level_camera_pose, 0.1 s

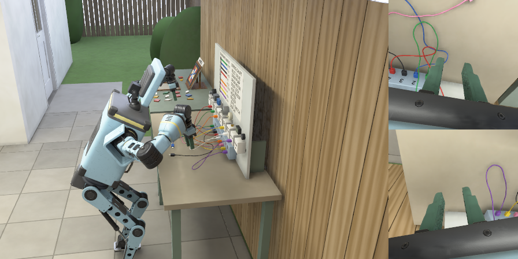R -19 908 1830, 19 98 11, -50 0 87, 30. L -135 907 2588, 20 98 3, -14 0 99, 30. Base. Camera 1160, 0 41 91, 100 0 0
R495727707519598511450500587030 L466727897520598503486500599030 B500500500

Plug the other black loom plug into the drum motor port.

B503466499
